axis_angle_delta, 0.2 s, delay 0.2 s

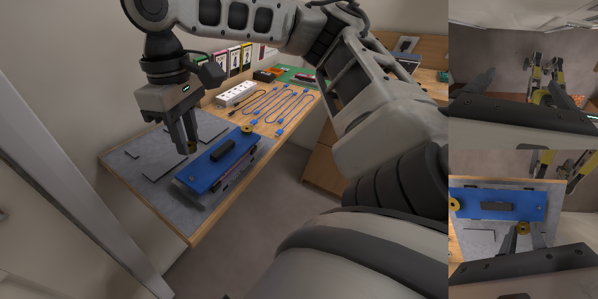R 350 -184 88, -9 -4 -99, -43 90 0, 27. L 230 290 222, 0 0 -100, 0 -100 0, 110. Base. Head -42 41. Camera 103 -56 303, 56 -50 -65, -67 -75 0

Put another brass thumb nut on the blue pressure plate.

right position: -4.2 2.8 -1.2; rotation: 0.00 0.00 1.00 28.5; gripper: 1.6
left position: 0.0 0.0 0.0
base: 0.0 0.0 0.0
